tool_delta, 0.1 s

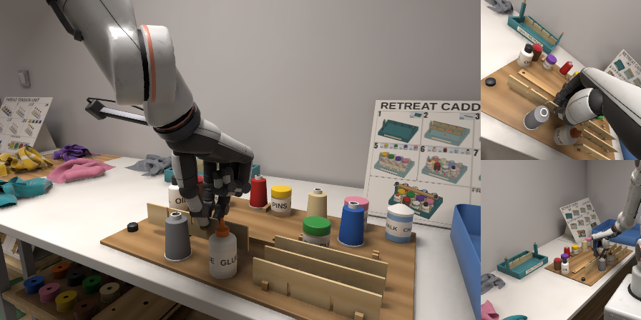R -59 222 501, 3 100 6, 49 -7 87, 0, tips 22 56 176, 34 76 178, 9 75 178, -14 58 84, -30 58 76. Base. Camera 298, 0 23 97, 100 1 0

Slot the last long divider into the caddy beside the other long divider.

R500502478500500500501t502522491i498488495m499488494r499501497l500501498 B500500500
